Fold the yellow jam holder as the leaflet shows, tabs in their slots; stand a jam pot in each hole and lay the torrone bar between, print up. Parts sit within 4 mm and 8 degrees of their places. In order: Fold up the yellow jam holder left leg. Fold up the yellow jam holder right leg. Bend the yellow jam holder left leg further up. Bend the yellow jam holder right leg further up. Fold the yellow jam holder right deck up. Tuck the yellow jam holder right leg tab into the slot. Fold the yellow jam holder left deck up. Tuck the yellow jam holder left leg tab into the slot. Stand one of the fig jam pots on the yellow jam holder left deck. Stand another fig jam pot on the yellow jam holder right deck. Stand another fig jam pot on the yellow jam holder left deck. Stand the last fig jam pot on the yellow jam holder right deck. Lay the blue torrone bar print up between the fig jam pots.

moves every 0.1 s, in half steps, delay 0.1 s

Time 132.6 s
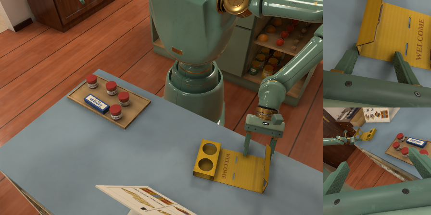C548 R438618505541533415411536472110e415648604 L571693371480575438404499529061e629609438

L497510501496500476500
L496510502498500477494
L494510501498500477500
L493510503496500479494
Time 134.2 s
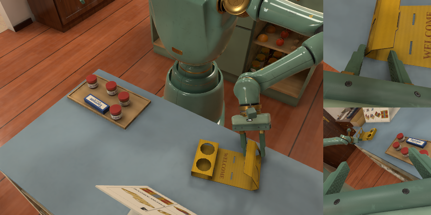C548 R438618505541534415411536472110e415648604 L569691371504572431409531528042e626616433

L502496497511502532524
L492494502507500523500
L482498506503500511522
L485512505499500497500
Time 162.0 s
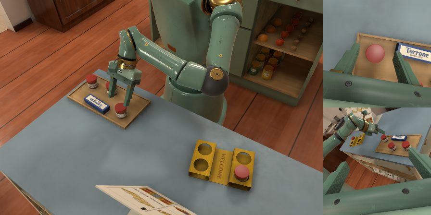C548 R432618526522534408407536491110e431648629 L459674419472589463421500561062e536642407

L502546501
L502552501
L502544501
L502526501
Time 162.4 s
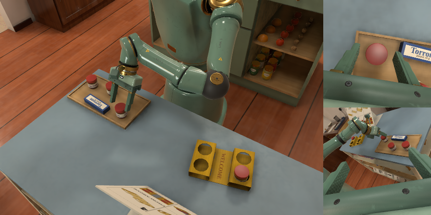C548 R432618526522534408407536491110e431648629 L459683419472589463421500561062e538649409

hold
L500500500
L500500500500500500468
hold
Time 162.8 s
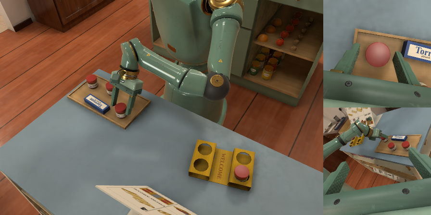C548 R432618526522534408407536491110e431648629 L459685419472589463421500561059e538650409

hold
hold
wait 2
L503458499
L509422496
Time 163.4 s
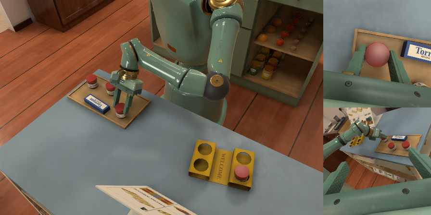C548 R432618526522534408407537491110e431648629 L459683419472589463421500561041e538648408

L524420484
L539442468500498500500
L558468451
L573486439500498500500
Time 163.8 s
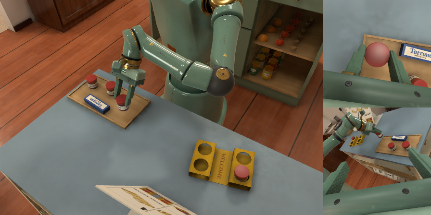C548 R432618526522534408407537491110e431648629 L465670414472589463420500560041e546640404

L580496434
L583498431500498500500
L583500431500496500500
L581500433498496499500
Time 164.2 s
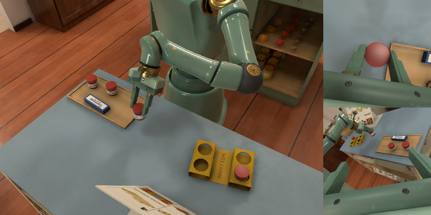C548 R432618526522534408407536491110e431648629 L482670400472589463420499559041e568636404

L581500433
L580498434498498499500
L580498434
L581500433500498500500
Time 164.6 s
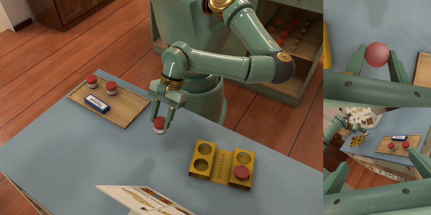C548 R432618526522534408407537491110e431648629 L499670385474589462419501558041e588627409

L581498433499498502500
L582498436
L578504438500498500500
L570510444500496500500
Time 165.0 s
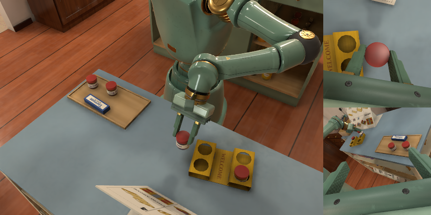C548 R432618526522534408407536491110e431648629 L517671371474589462418500557041e600615416

L552526457
L535538474
L517528487498500499500
L505510496
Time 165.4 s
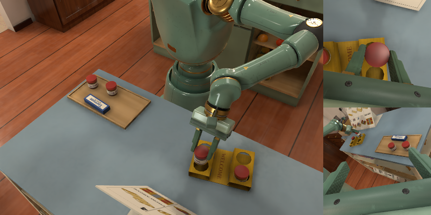C548 R432618526522534408407536491110e431648629 L527677362474589462417500556041e602612418

hold
hold
L497506501
L494514501
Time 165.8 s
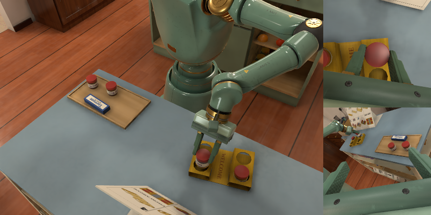C548 R432618526522534408407536491110e431648629 L527678362474589461417500556041e602613418

L496520502
L500524500
L503526499
L504528500
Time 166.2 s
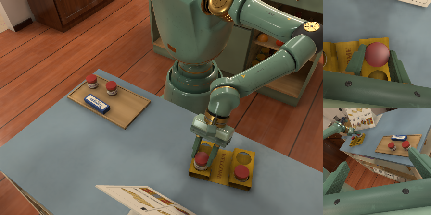C548 R432618526522534408407536491110e431648629 L526684362474589461417500556041e601614417

L502520501
L500512500500500500515
L502506501
L502502501
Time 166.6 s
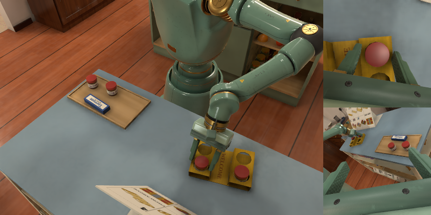C548 R432618526522534408407536491110e431648629 L526687362474589462417500556056e601615416

hold
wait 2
L491468511500502500500
L478440524
L461448544500504500500
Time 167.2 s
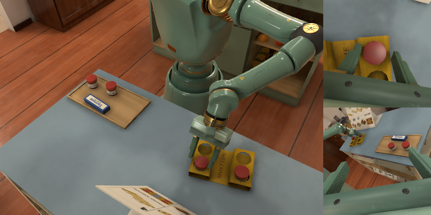C548 R432618526522534408407536491110e431648629 L524680365474589462418500557056e601614417

L444472560500508500500
L433488571500508500500
L429496576500508500503
L427498580502510501500
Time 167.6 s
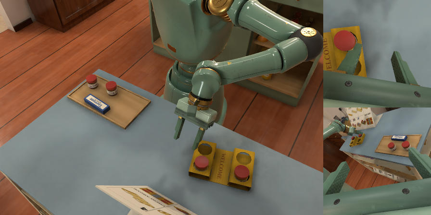C548 R432618526522534408407536491110e431648629 L511677379472589463421501561056e597620414

L426496579502510501500
L427496577500508500500e435552472
L426498579500508500500e427554474
L427498580500510500500
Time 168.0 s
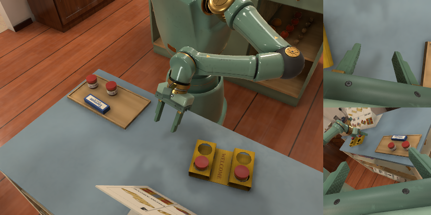C548 R432618526522534408407536491110e431648629 L495676396469588465425500566059e583632408

L430498579503510499500
L427496580503510499500
L426498579500508500500
L427498580500508500500
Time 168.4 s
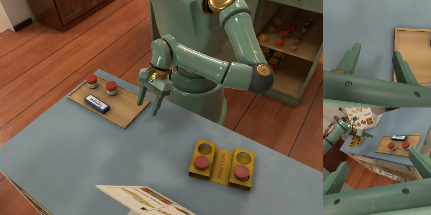C548 R432618526522534408407536492110e431648629 L479675413467589467430500571059e563641405

L428496578500510500503
L428496578500510500500
L429496581500510500500
L429496581502510501500
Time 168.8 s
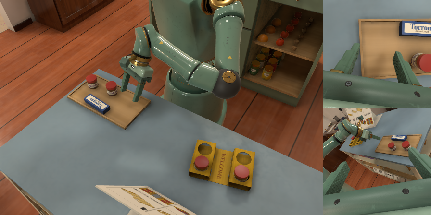C548 R432618526522534408407536492110e431648629 L463675430465589470435501576062e540644407

L427496580502510501500
L427496580500508500500e401504538
L433496574500508500500
L460496546
